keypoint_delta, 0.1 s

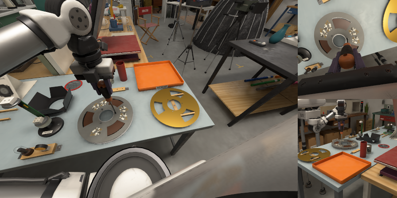R -170 271 272, -1 100 -1, 100 1 8, 31. Base. Camera 454, 0 76 65, 100 0 0

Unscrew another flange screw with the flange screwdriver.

R501502500518500483485500521 B500500500
